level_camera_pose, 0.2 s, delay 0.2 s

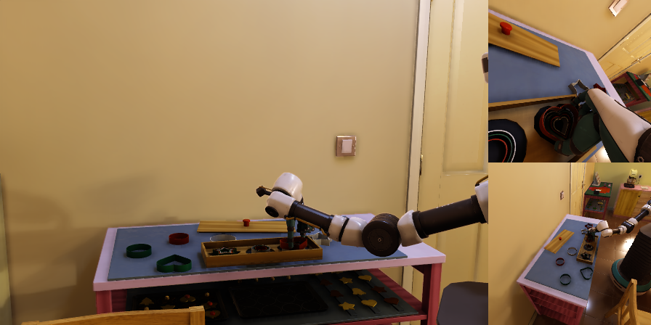R 172 483 1435, 1 100 0, 53 0 85, 50, tips 15 3 124, 15 92 125, 6 44 66, -10 41 59, -22 41 54. Base. Camera 532, 0 16 99, 100 0 0
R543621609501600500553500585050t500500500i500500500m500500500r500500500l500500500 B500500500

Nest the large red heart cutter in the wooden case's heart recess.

R543624609501600500553500585035t500505500i500495500l501500500
